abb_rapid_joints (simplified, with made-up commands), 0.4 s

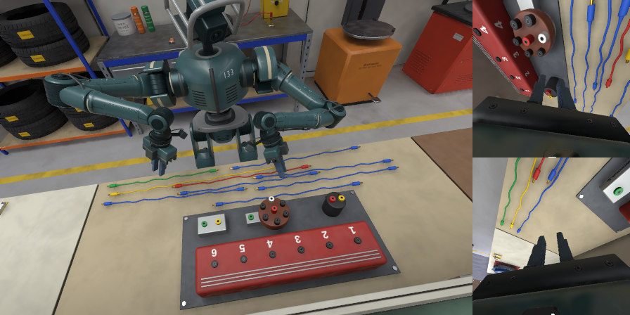R joints 127 46 -120 129 -85 92 -63, 372 -242 246, 15 -36 -92, 67 72 -17, 23. L joints 62 44 -64 130 -133 114 -46, 422 203 184, 43 25 -87, -85 45 -28, 24. Torso joints 411. Base. Camera 867 16 832, -65 3 -76, 14 99 -8
T_ROB_R: MoveAbsJ [126.9,45.8,-119.9,128.5,-85.4,91.7,-63.5], v10, fine, tool0;
T_ROB_R: g_MoveTo 22.7;
T_ROB_L: MoveAbsJ [62.1,43.9,-64.4,129.8,-132.8,114.3,-45.5], v10, fine, tool0;
T_ROB_L: g_MoveTo 23.5;
Set_torso [411.1];
Set_base [0.0,0.0,0.0];

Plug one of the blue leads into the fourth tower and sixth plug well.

T_ROB_R: MoveAbsJ [122.7,59.3,-129.1,133.4,-103.2,95.6,-54.8], v300, fine, tool0;
T_ROB_L: MoveAbsJ [76.9,30.9,-88.4,122.2,-123.8,115.8,-22.9], v300, fine, tool0;
Set_base [-0.1,-0.1,0.0];
